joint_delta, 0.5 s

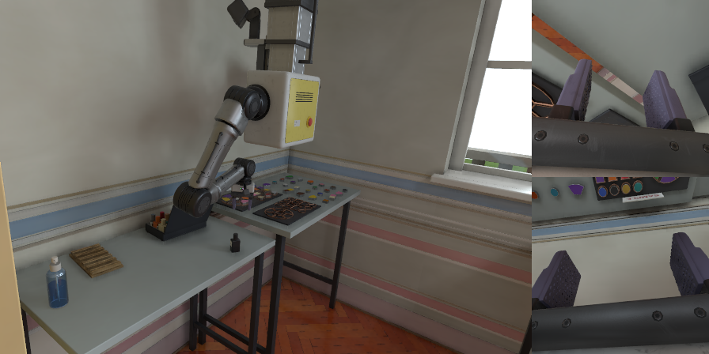R joints 121 74 -84 140 -57 105 -109, 281 -300 1419, 0 0 -100, 0 100 0, 94. L joints 9 33 -84 138 13 -105 30, 112 91 975, 0 0 -100, 86 52 0, 54. Torso joints 560. Base. Camera -643 1210 1476, 48 -84 -26, -85 -52 7

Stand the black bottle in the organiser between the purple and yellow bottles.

R500500500500500501500500 L372679522509398676652500 B500500500
